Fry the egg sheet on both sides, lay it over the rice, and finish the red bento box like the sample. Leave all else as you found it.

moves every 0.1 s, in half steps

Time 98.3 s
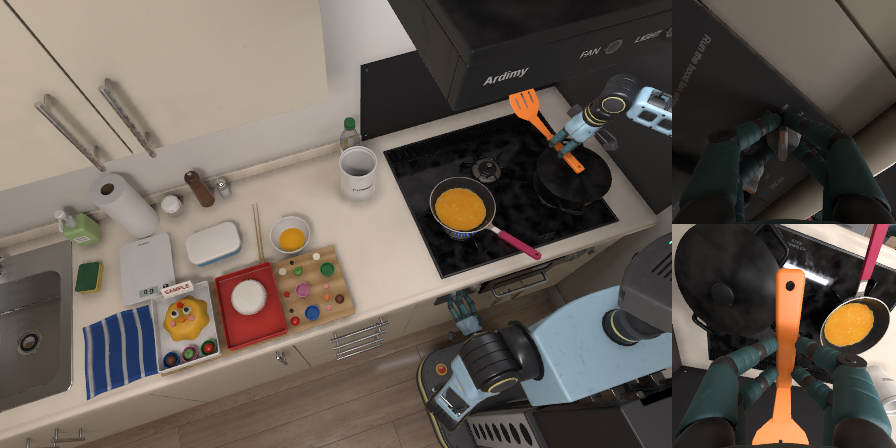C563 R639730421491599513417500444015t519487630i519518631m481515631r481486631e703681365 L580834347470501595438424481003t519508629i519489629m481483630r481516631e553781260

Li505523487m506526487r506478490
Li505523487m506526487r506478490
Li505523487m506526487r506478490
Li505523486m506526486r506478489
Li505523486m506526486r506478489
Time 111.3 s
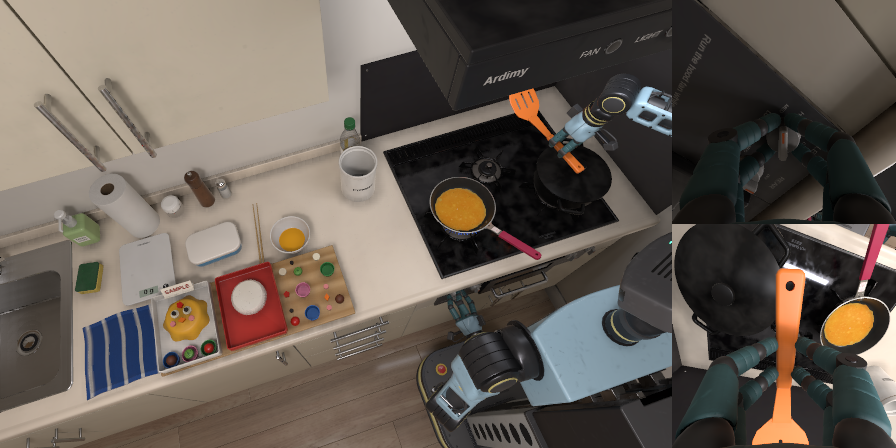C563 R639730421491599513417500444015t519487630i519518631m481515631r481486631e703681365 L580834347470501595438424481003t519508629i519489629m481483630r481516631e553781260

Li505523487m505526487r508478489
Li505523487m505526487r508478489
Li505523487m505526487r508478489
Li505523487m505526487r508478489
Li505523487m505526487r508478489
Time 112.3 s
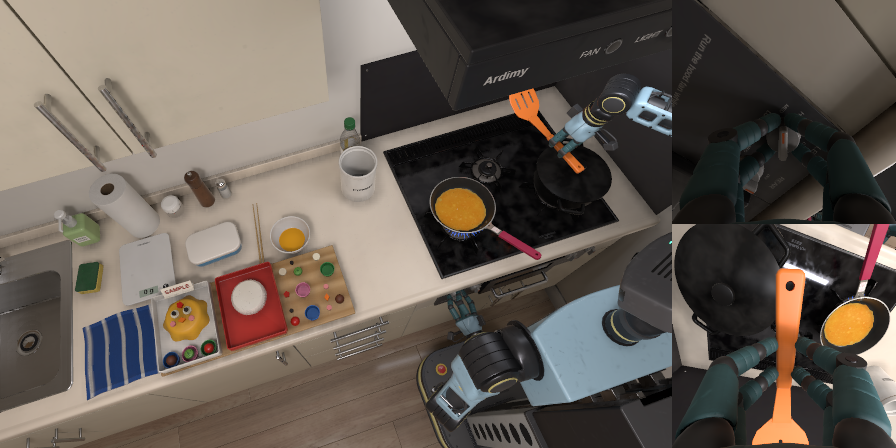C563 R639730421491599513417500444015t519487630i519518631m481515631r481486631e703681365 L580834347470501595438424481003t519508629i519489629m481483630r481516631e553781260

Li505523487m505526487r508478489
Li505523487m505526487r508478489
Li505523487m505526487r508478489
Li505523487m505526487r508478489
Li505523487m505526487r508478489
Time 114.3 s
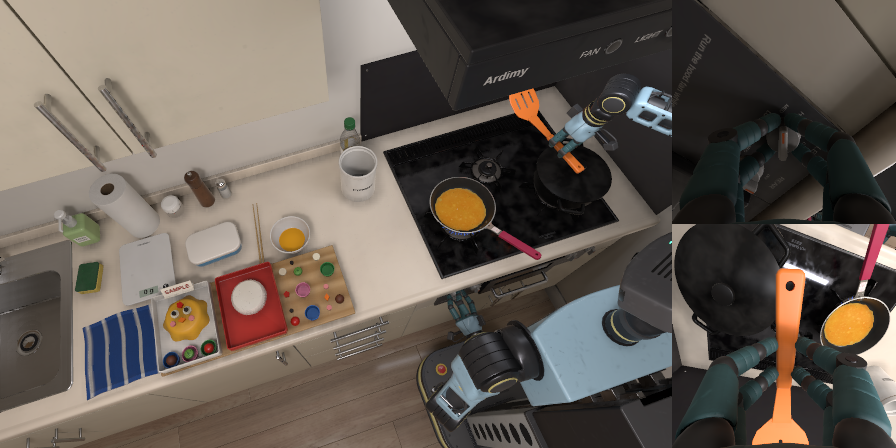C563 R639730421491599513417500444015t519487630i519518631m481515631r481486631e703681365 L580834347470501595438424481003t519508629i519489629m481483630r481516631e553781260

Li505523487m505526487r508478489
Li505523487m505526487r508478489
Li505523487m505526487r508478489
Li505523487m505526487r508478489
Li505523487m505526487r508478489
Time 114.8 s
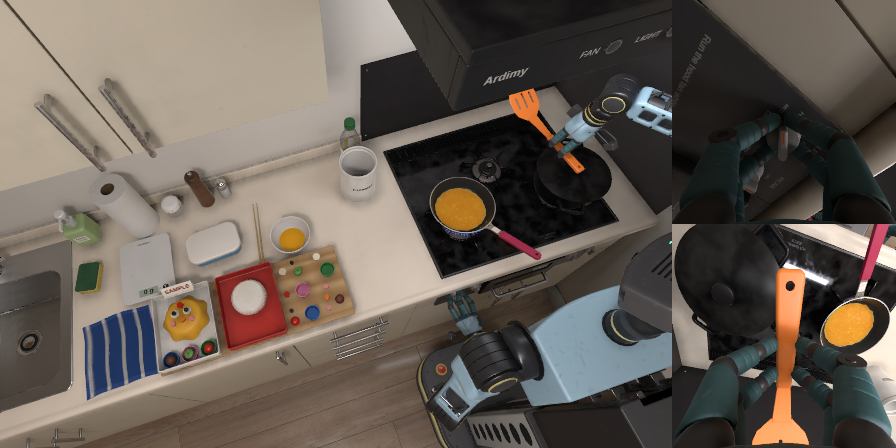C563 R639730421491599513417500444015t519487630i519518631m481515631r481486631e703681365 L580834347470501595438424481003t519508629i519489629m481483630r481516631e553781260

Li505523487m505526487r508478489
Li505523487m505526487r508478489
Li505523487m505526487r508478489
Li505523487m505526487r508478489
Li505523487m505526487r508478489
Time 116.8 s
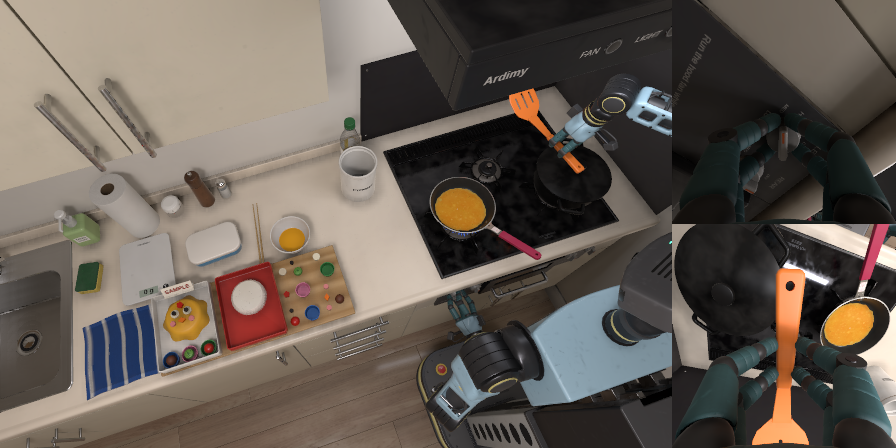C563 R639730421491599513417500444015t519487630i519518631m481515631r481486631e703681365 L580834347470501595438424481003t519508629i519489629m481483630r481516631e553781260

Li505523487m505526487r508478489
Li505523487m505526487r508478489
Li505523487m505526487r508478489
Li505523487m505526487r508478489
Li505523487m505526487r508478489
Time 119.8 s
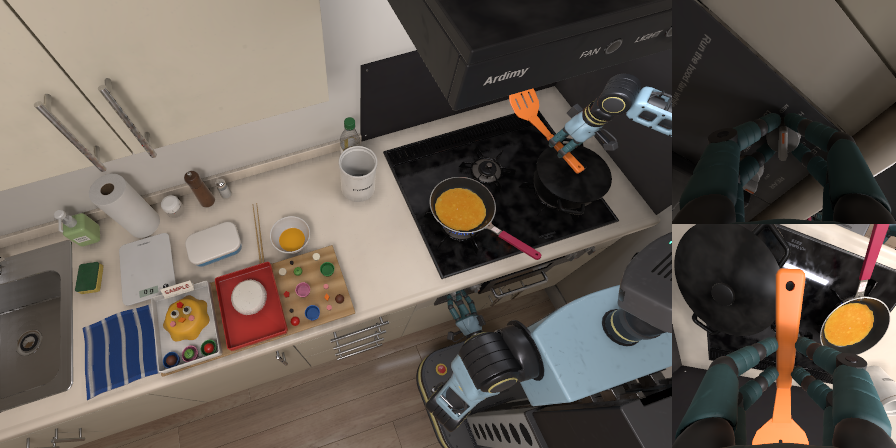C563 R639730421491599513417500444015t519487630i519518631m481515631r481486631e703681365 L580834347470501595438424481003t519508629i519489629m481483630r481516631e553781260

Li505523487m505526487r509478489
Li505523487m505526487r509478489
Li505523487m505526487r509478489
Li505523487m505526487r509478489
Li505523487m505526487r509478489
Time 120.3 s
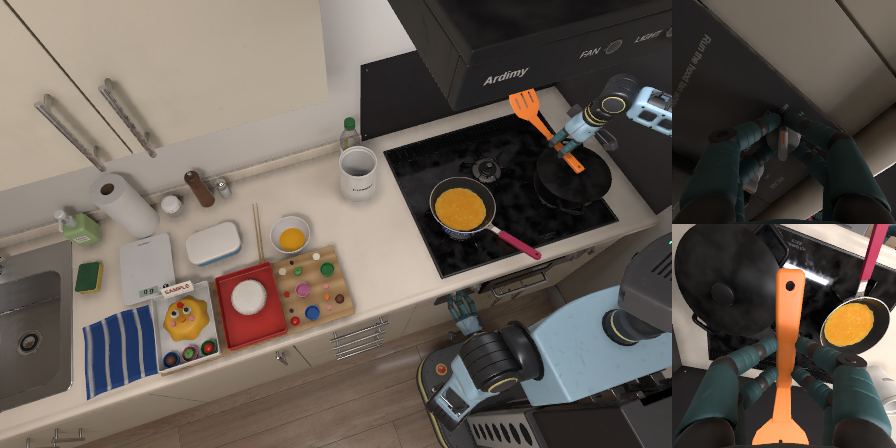C563 R639730421491599513417500444015t519487630i519518631m481515631r481486631e703681365 L580834347470501595438424481003t519508629i519489629m481483630r481516631e553781260

Li505523487m505526487r509478489
Li505523487m505526487r509478489
Li505523487m505526487r509478489
Li505523487m505526487r509478489
Li505523487m505526487r509478489
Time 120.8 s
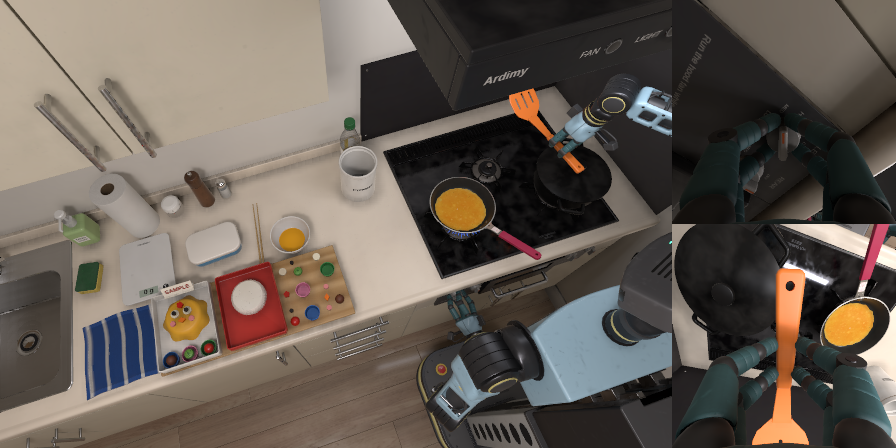C563 R639730421491599513417500444015t519487630i519518631m481515631r481486631e703681365 L580834347470501595438424481003t519508629i519489629m481483630r481516631e553781260

Li505523487m505526487r509478489
Li505523487m505526487r509478489
Li505523487m505526487r509478489
Li505523487m505526487r509478489
Li505523487m505526487r509478489
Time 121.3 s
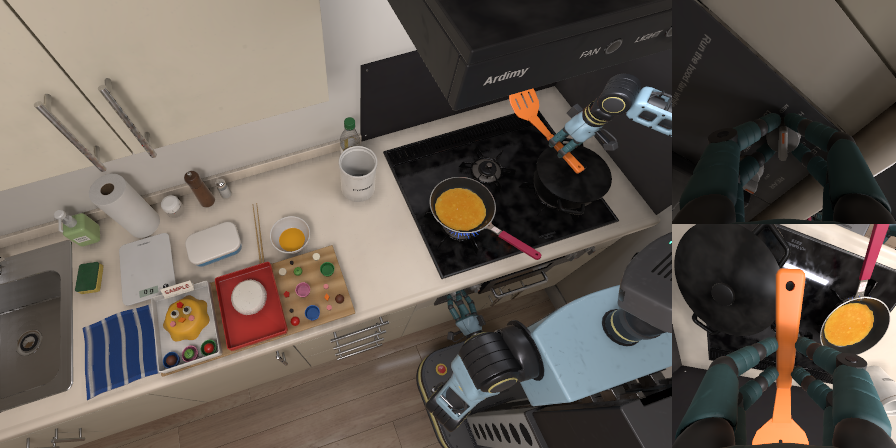C563 R639730421491599513417500444015t519487630i519518631m481515631r481486631e703681365 L580834347470501595438424481003t519508629i519489629m481483630r481516631e553781260

Li505523487m505526487r509478489
Li505523487m505526487r509478489
Li505523487m505526487r509478489
Li505523487m505526487r509478489
Li505523487m505526487r509478489
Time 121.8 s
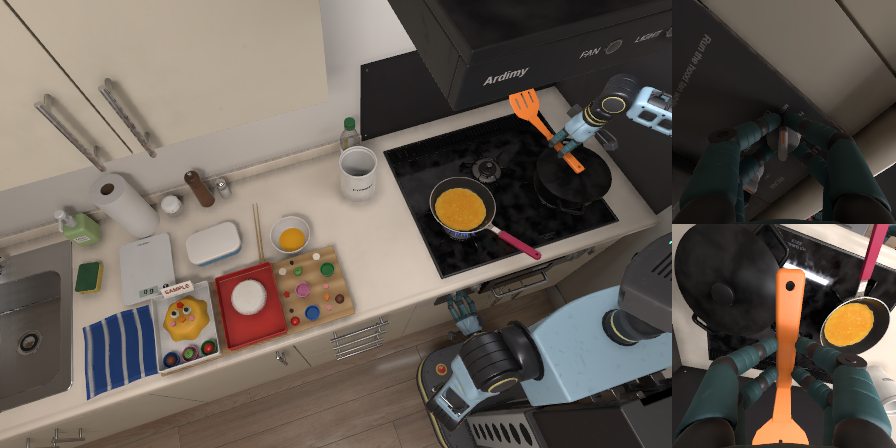C563 R639730421491599513417500444015t519487630i519518631m481515631r481486631e703681365 L580834347470501595438424481003t519508629i519489629m481483630r481516631e553781260

Li505523487m505526487r509478489
Li505523487m505526487r509478489
Li505523487m505526487r509478489
Li505523487m505526487r509478489
Li505523487m505526487r509478489
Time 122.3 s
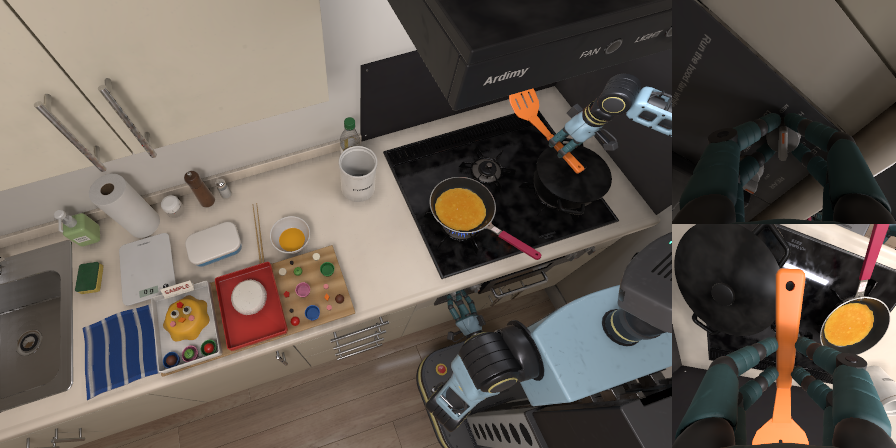C563 R639730421491599513417500444015t519487630i519518631m481515631r481486631e703681365 L580834347470501595438424481003t519508629i519489629m481483630r481516631e553781260

Li505523487m505526487r509478489
Li505523487m505526487r509478489
Li505523487m505526487r509478489
Li505523487m505526487r509478489
Li505523487m505526487r509478489
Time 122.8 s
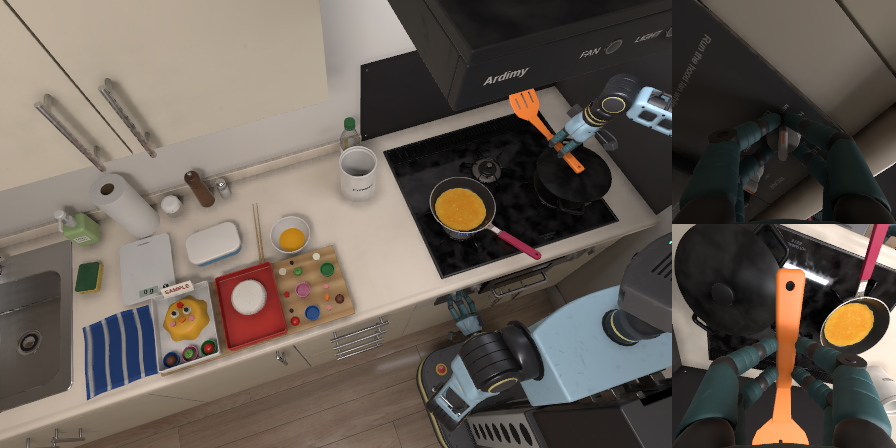C563 R639730421491599513417500444015t519487630i519518631m481515631r481486631e703681365 L580834347470501595438424481003t519508629i519489629m481483630r481516631e553781260

Li505523487m505526487r509478489
Li505523487m505526487r509478489
Li505523487m505526487r509478489
Li505523487m505526487r509478489
Li505523487m505526487r509478489
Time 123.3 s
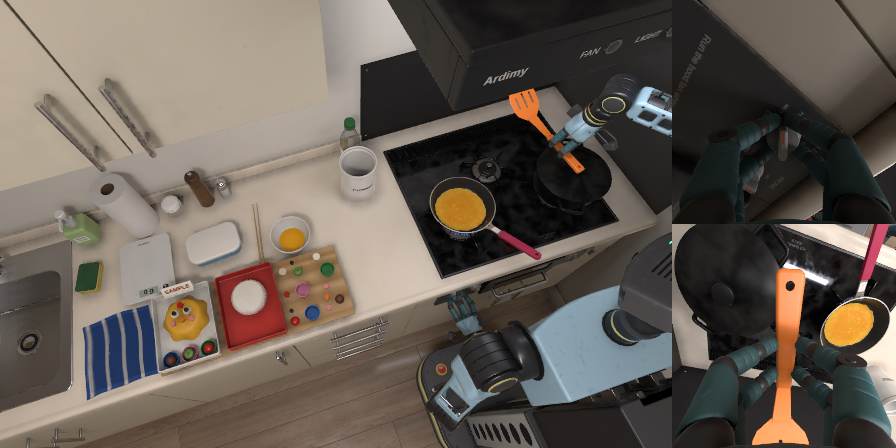C563 R639730421491599513417500444015t519487630i519518631m481515631r481486631e703681365 L580834347470501595438424481003t519508629i519489629m481483630r481516631e553781260

Li505523487m505526487r509478489
Li505523487m505526487r509478489
Li505523487m505526487r509478489
Li505523487m505526487r509478489
Li505523487m505526487r509478489
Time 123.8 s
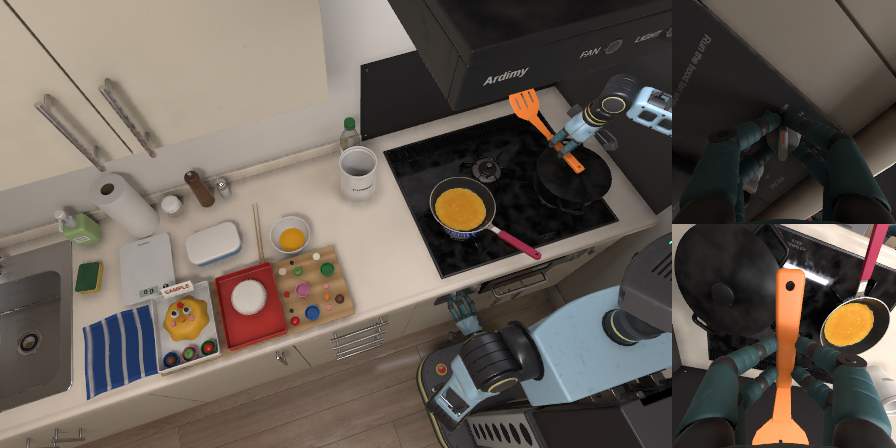C563 R639730421491599513417500444015t519487630i519518631m481515631r481486631e703681365 L580834347470501595438424481003t519508629i519489629m481483630r481516631e553781260

Li505523487m505526487r509478489
Li505523487m505526487r509478489
Li505523487m505526487r509478489
Li505523487m505526487r509478489
Li505523487m505526487r509478489
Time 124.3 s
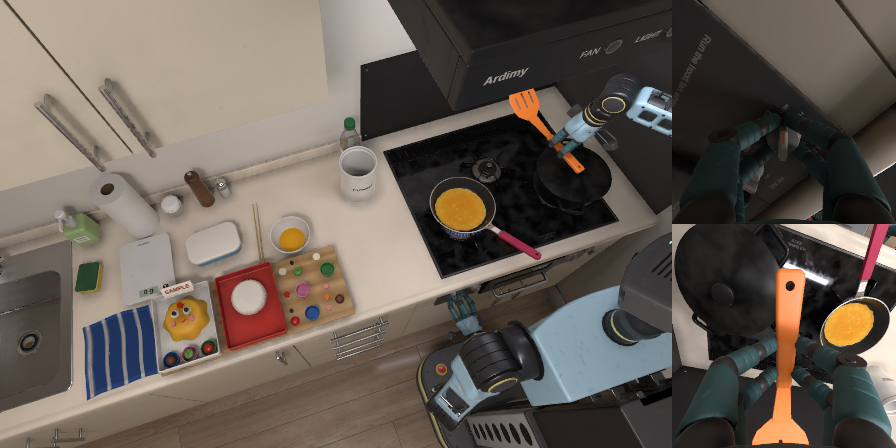C563 R639730421491599513417500444015t519487630i519518631m481515631r481486631e703681365 L580834347470501595438424481003t519508629i519489629m481483630r481516631e553781260

Li505523487m505526487r509478489
Li505523487m505526487r509478489
Li505523487m505526487r509478489
Li505523487m505526487r509478489
Li505523487m505526487r509478489
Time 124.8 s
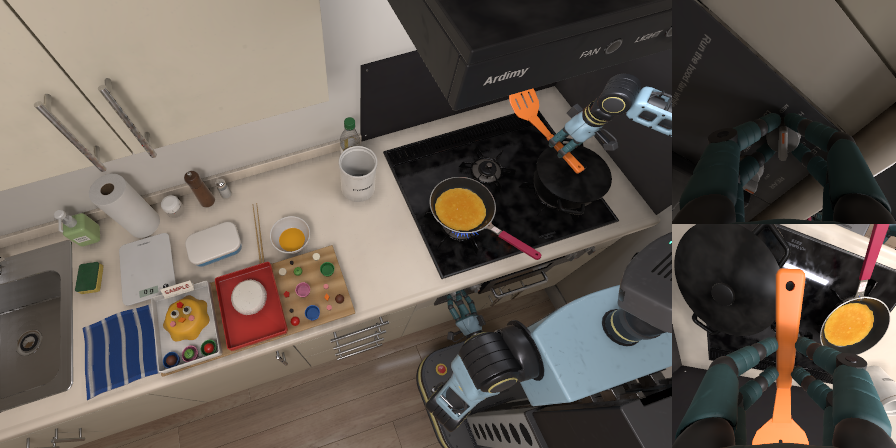C563 R639730421491599513417500444015t519487630i519518631m481515631r481486631e703681365 L580834347470501595438424481003t519508629i519489629m481483630r481516631e553781260

Li505523487m505526487r509478489
Li505523487m505526487r509478489
Li505523487m505526487r509478489
Li505523487m505526487r509478489
Li505523487m505526487r509478489
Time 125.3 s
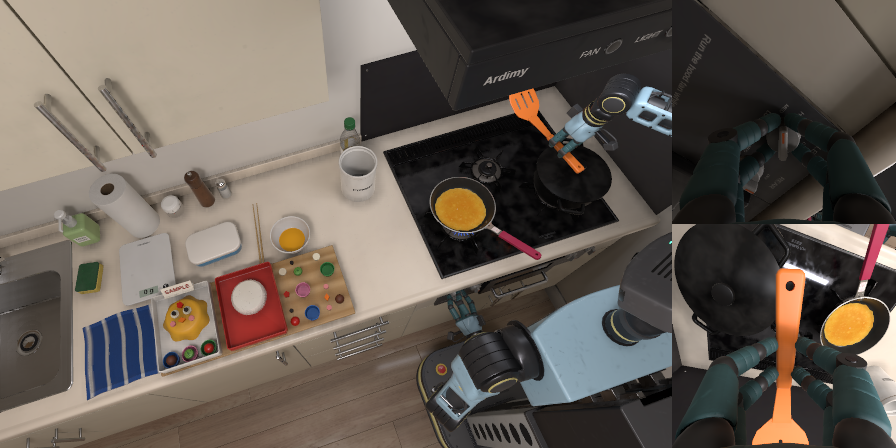C563 R639730421491599513417500444015t519487630i519518631m481515631r481486631e703681365 L580834347470501595438424481003t519508629i519489629m481483630r481516631e553781260

Li505523487m505526487r509478489
Li505523487m505526487r509478489
Li505523487m505526487r509478489
Li505523487m505526487r509478489
Li505523487m505526487r509478489
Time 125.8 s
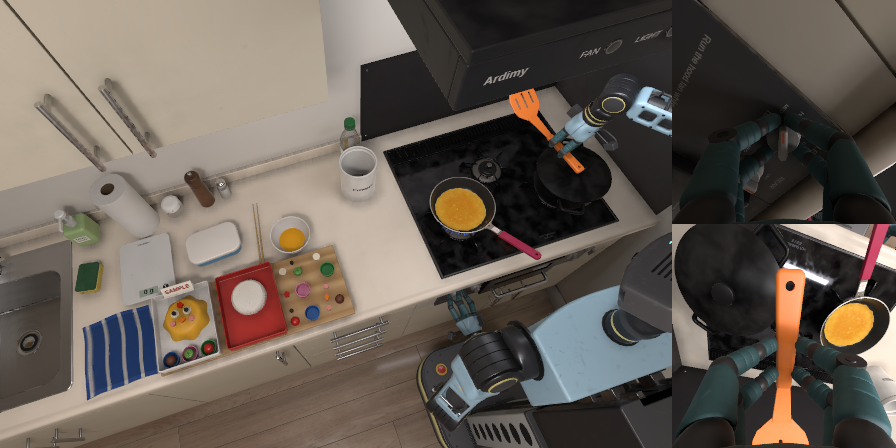C563 R639730421491599513417500444015t519487630i519518631m481515631r481486631e703681365 L580834347470501595438424481003t519508629i519489629m481483630r481516631e553781260

Li505523487m505526487r509478489
Li505523487m505526487r509478489
Li505523487m505526487r509478489
Rt500527485i500460475 Li505523487m505526487r509478489
Li505523487m505526487r509478489
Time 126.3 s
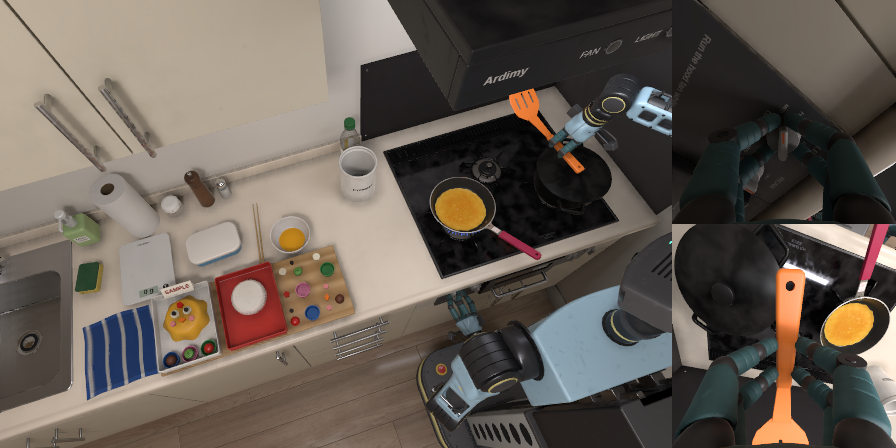C563 R639730421491599513417500444015t519487630i519518631m481515631r481486630e703681365 L580834347470501595438424481003t519508629i519489629m481483630r481516631e553781260

Li505523487m505526487r509478489
Li505523487m505526487r509478489
Li505523487m505526487r509478489
Li505523487m505526487r509478489
Li505523487m505526487r509478489
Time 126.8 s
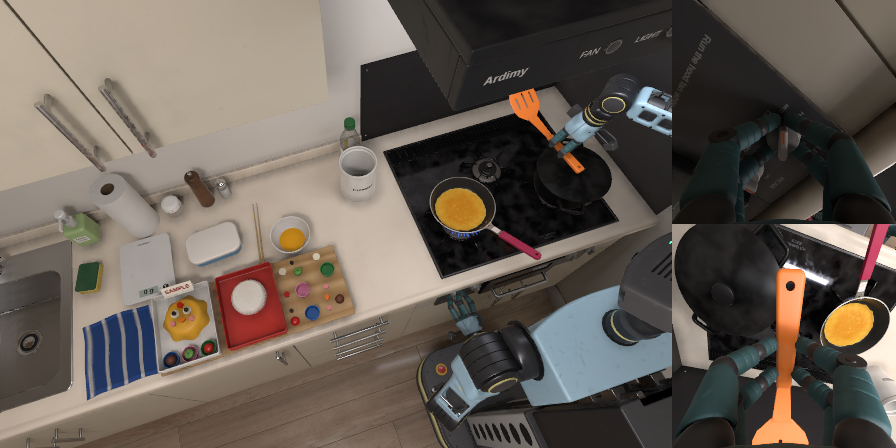C563 R639730421491599513417500444015t519487630i519518631m481515631r481486631e703681365 L580834347470501595438424481003t519508629i519489629m481483630r481516631e553781260

Li505523487m505526487r509478489
Li505523487m505526487r509478489
Li505523487m505526487r509478489
Li505523487m505526487r509478489
Li505523487m505526487r509478489
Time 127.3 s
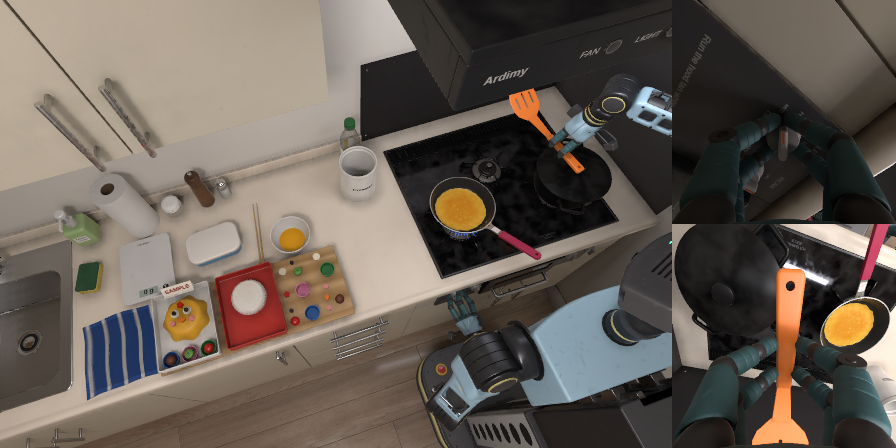C563 R639730421491599513417500444015t519487630i519518631m481515631r481486631e703681365 L580834347470501595438424481003t519508629i519489629m481483630r481516631e553781260

Li505523487m505526487r509478489
Li505523487m505526487r509478489
Li505523487m505526487r509478489
Li505523487m505526487r509478489
Li505523487m505526487r509478489
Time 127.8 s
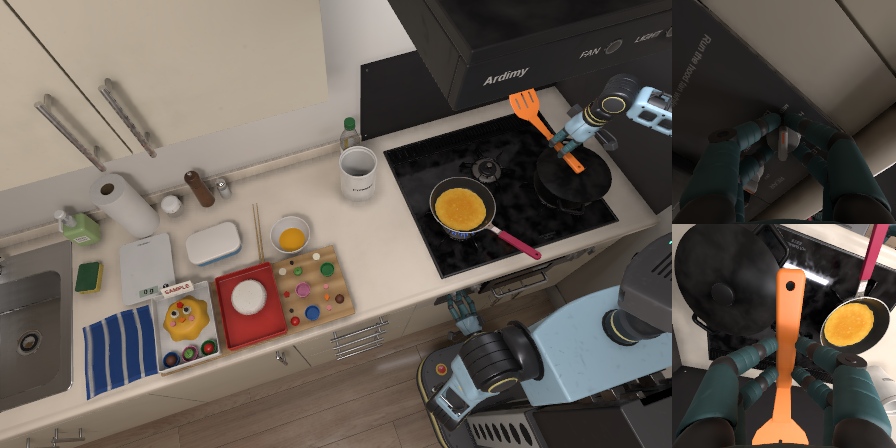C563 R639730421491599513417500444015t519487630i519518631m481515631r481486631e703681365 L580834347470501595438424481003t519508629i519489629m481483630r481516631e553781260

Li505523487m505526487r509478489
Li505523487m505526487r509478489
Li505523487m505526487r509478489
Li505523487m505526487r509478489
Li505523487m505526487r509478489
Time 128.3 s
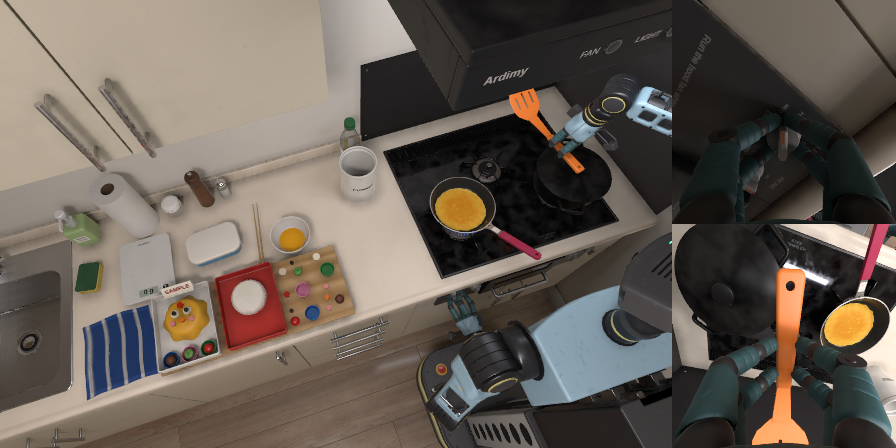C563 R639730421491599513417500444015t519487630i519518631m481515631r481486631e703681365 L580834347470501595438424481003t519508629i519489629m481483630r481516631e553781260

Li505523487m505526487r509478489
Li505523487m505526487r509478489
Li505523487m505526487r509478489
Li505523487m505526487r509478489
Li505523487m505526487r509478489
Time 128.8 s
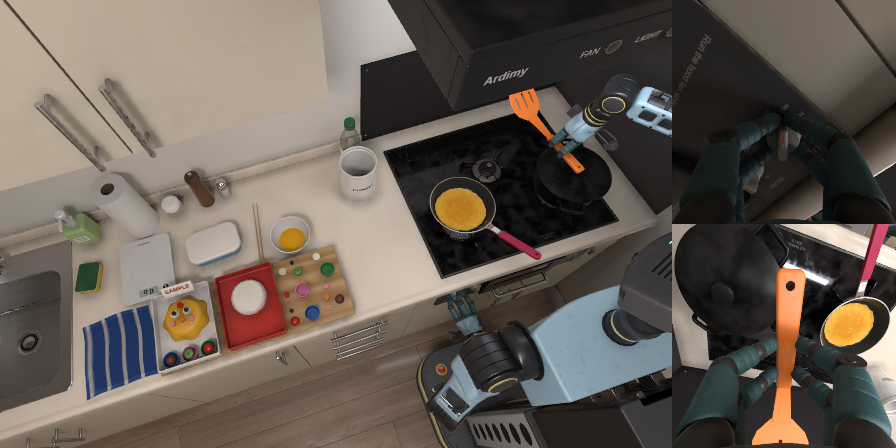C563 R639730421491599513417500444015t519487630i519518631m481515631r481486631e703681365 L580834347470501595438424481003t519508629i519489629m481483630r481516631e553781260

Li505523487m505526487r509478489
Li505523487m505526487r509478489
Li505523487m505526487r509478489
Li505523487m505526487r509478489
Li505523487m505526487r509478489
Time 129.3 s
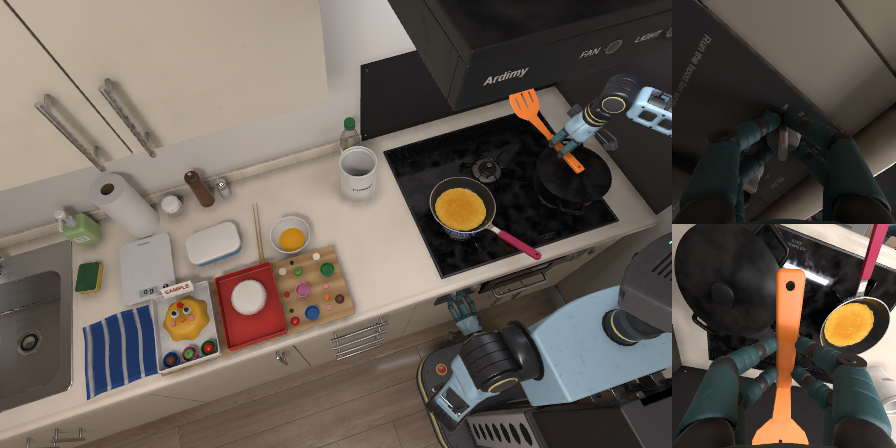C563 R639730421491599513417500444015t519487630i519518631m481515631r481486631e703681365 L580834347470501595438424481003t519508629i519489629m481483630r481516631e553781260

Li505523487m505526487r509478489
Li505523487m505526487r509478489
Li505523487m505526487r509478489
Li505523487m505526487r509478489
Li505523487m505526487r509478489
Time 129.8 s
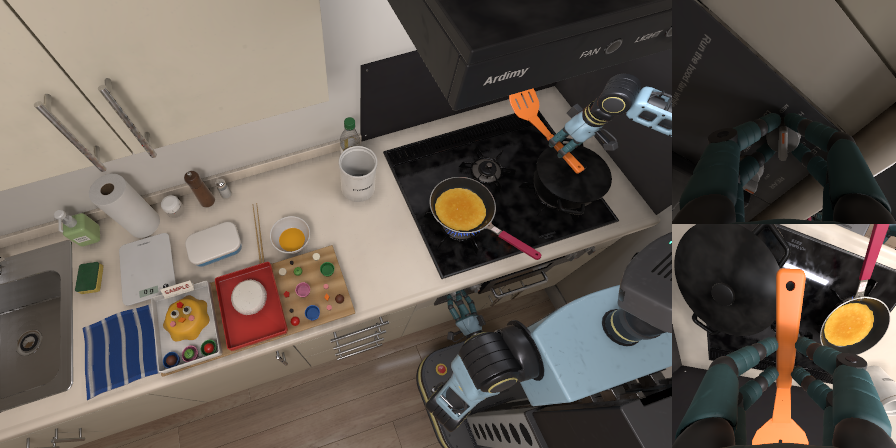C563 R639730421491599513417500444015t519487630i519518631m481515631r481486631e703681365 L580834347470501595438424481003t519508629i519489629m481483630r481516631e553781260

Li505523487m505526487r509478489
Li505523487m505526487r509478489
Li505523487m505526487r509478489
Li505523487m505526487r509478489
Li505523487m505526487r509478489
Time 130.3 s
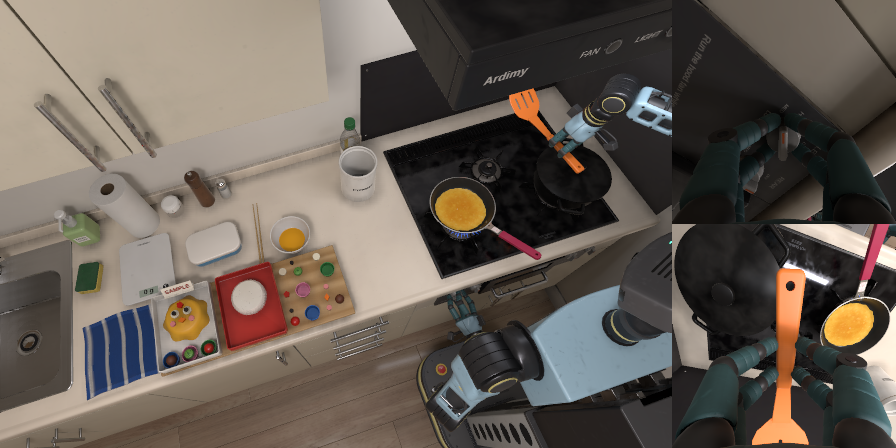C563 R639730421491599513417500444015t519487630i519518631m481515631r481486631e703681365 L580834347470501595438424481003t519508629i519489629m481483630r481516631e553781260

Li505523487m505526487r509478489
Li505523487m505526487r509478489
Li505523487m505526487r509478489
Li505523487m505526487r509478489
Li505523487m505526487r509478489
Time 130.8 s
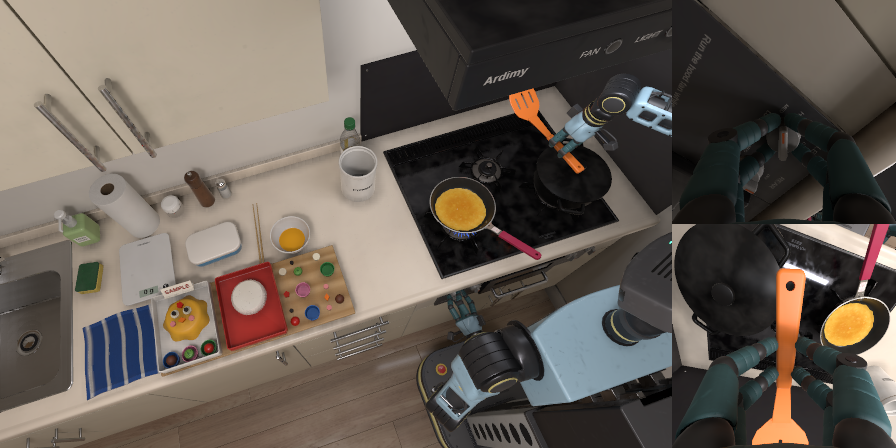C563 R639730421491599513417500444015t519487630i519518631m481515631r481486631e703681365 L580834347470501595438424481003t519508629i519489629m481483630r481516631e553781260

Li505523487m505526487r509478489
Li505523487m505526487r509478489
Li505523487m505526487r509478489
Li505523487m505526487r509478489
Li505523487m505526487r509478489
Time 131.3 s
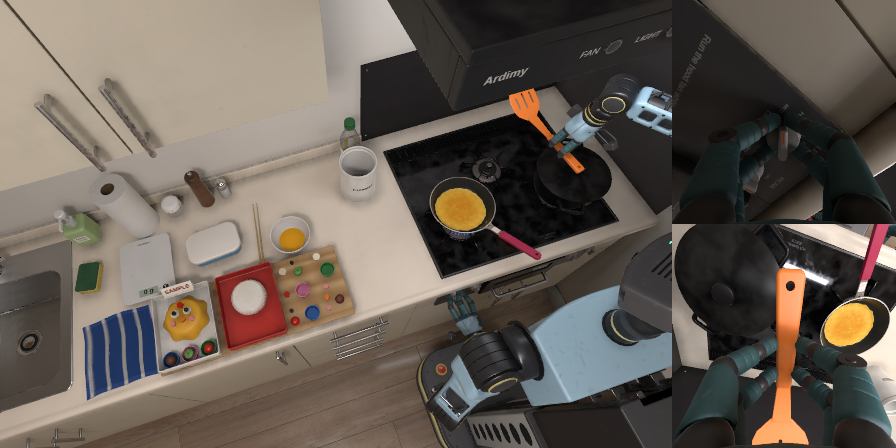C563 R639730421491599513417500444015t519487630i519518631m481515631r481486631e703681365 L580834347470501595438424481003t519508629i519489629m481483630r481516631e553781260

Li505523487m505526487r509478489
Li505523487m505526487r509478489
Li505523487m505526487r509478489
Li505523487m505526487r509478489
Li505523487m505526487r509478489
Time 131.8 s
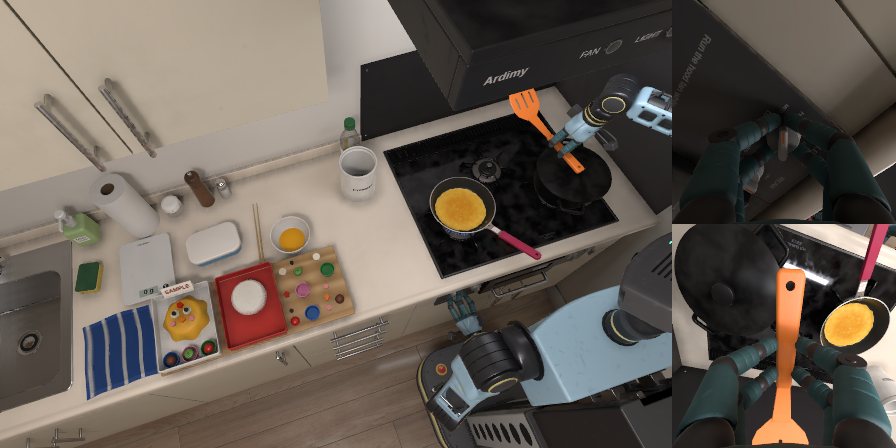C563 R639730421491599513417500444015t519487630i519518631m481515631r481486631e703681365 L580834347470501595438424481003t519508629i519489629m481483630r481516631e553781260

Li505523487m505526487r509478489
Li505523487m505526487r509478489
Li505523487m505526487r509478489
Li505523487m505526487r509478489
Li505523487m505526487r509478489
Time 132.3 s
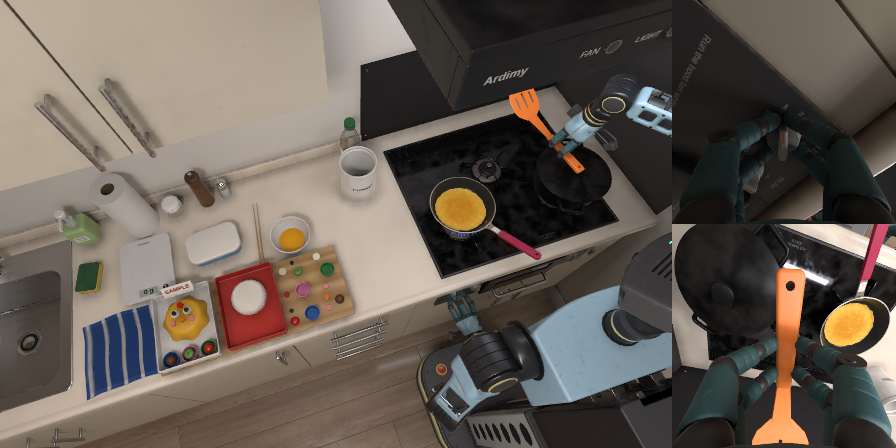C563 R639730421491599513417500444015t519487630i519518631m481515631r481486631e703681365 L580834347470501595438424481003t519508629i519489629m481483630r481516631e553781260

Li505523487m505526487r509478489
Li505523487m505526487r509478489
Li505523487m505526487r509478489
Li505523487m505526487r509478489
Li505523487m505526487r509478489
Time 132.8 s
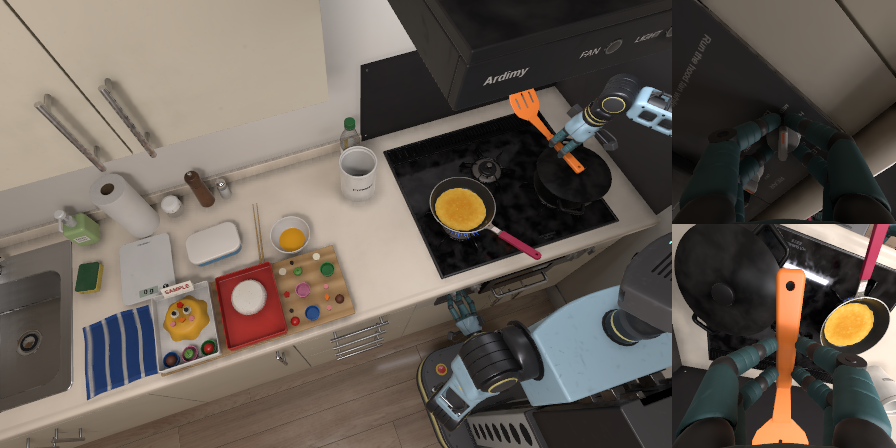C563 R639730421491599513417500444015t519487630i519518631m481515631r481486631e703681365 L580834347470501595438424481003t519508629i519489629m481483630r481516631e553781260

Li505523487m505526487r509478489
Li505523487m505526487r509478489
Li505523487m505526487r509478489
Li505523487m505526487r509478489
Li505523487m505526487r509478489
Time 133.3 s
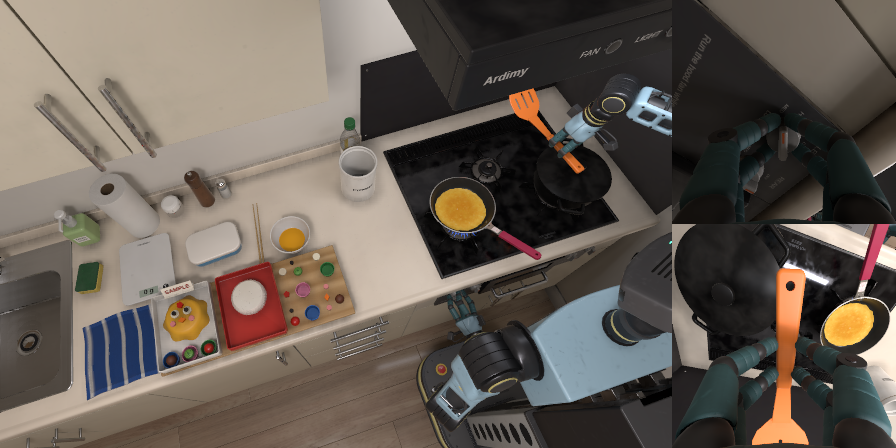C563 R639730421491599513417500444015t519487630i519518631m481515631r481486631e703681365 L580834347470501595438424481003t519508629i519489629m481483630r481516631e553781260

Li505523487m505526487r509478489
Li505523487m505526487r509478489
Li505523487m505526487r509478489
Li505523487m505526487r509478489
Li505523487m505526487r509478489
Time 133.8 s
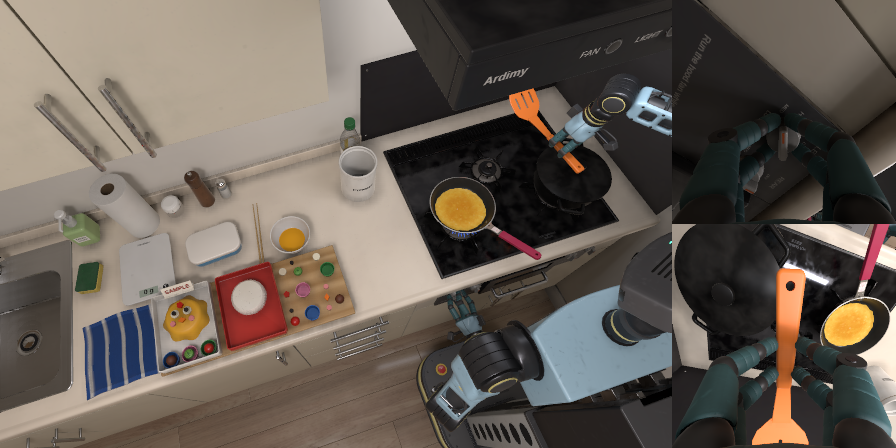C563 R639730421491599513417500444015t519487630i519518631m481515631r481486631e703681365 L580834347470501595438424481003t519508629i519489629m481483630r481516631e553781260

Li505523487m505526487r509478489
Li505523487m505526487r509478489
Li505523487m505526487r509478489
Li505523487m505526487r509478489
Li505523487m505526487r509478489
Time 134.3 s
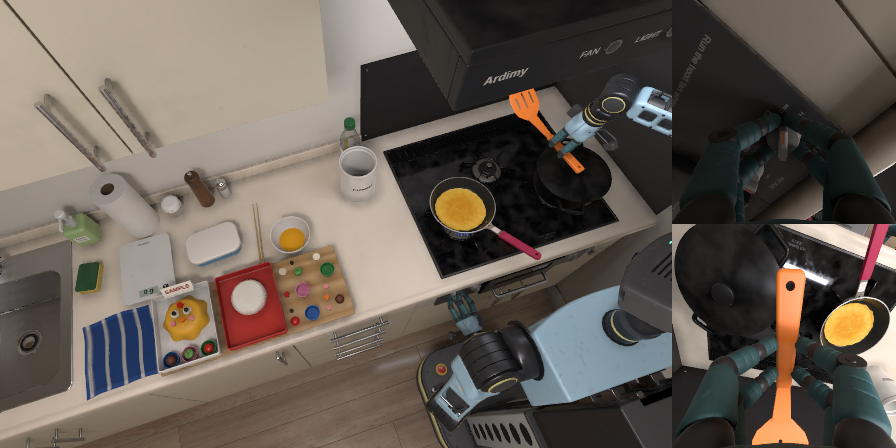C563 R639730421491599513417500444015t519487630i519518631m481515631r481486631e703681365 L580834347470501595438424481003t519508629i519489629m481483630r481516631e553781260

Li505523487m505526487r509478489
Li505523487m505526487r509478489
Li505523487m505526487r509478489
Li505523487m505526487r509478489
Li505523487m505526487r509478489
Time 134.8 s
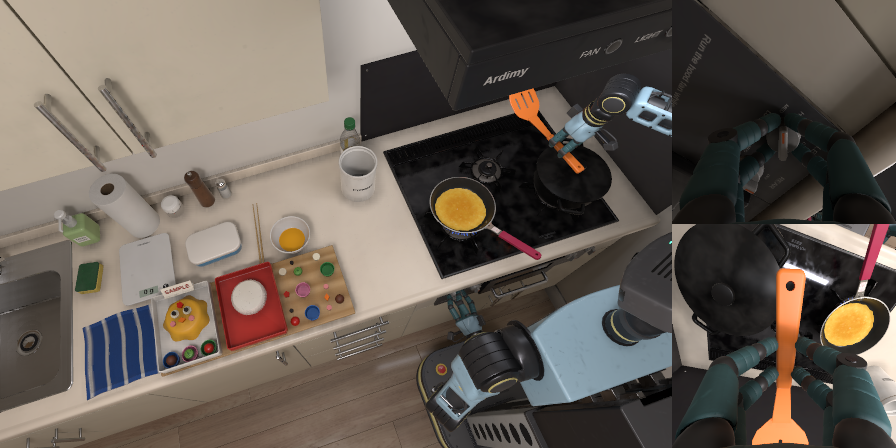C563 R639730421491599513417500444015t519487630i519518631m481515631r481486631e703681365 L580834347470501595438424481003t519508629i519489629m481483630r481516631e553781260

Li505523487m505526487r509478489
Li505523487m505526487r509478489
Li505523487m505526487r509478489
Li505523487m505526487r509478489
Li505523487m505526487r509478489
